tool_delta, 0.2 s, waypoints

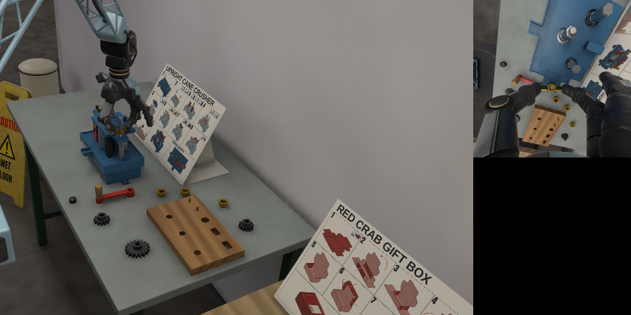R -291 776 1406, 0 100 0, 64 0 77, 36, tips 0 -32 175, 30 96 176, 0 28 177, -30 94 176. Base. Camera 973, 5 52 85, 100 -10 0

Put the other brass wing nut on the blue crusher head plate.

R500500505500500500485t500513496i500500500m500480493r500500500 B500500500
